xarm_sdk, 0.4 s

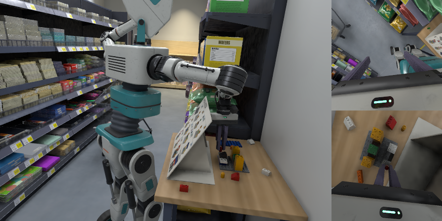R 264 -413 61, -7 -11 -99, -84 54 0, 15. L 270 280 409, 0 0 -100, 0 -100 0, 128. Base. Camera -581 -958 520, 63 72 -29, 76 -65 5
right.set_servo_cartesian([263.7, -412.8, 61.0, 180.0, -7.9, -123.0])
right.set_gripper_position(97)
left.set_servo_cartesian([270.0, 279.6, 409.4, 179.9, 0.2, 0.1])
left.set_gripper_position(850)
base.move(0.0, 0.0, 0.0)

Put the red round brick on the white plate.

right.set_servo_cartesian([263.1, -412.7, 55.2, 180.0, -7.9, -123.0])
right.set_gripper_position(0)
left.set_servo_cartesian([269.7, 279.3, 409.1, 179.9, 0.2, 0.1])
base.move(-0.2, 0.0, 0.0)
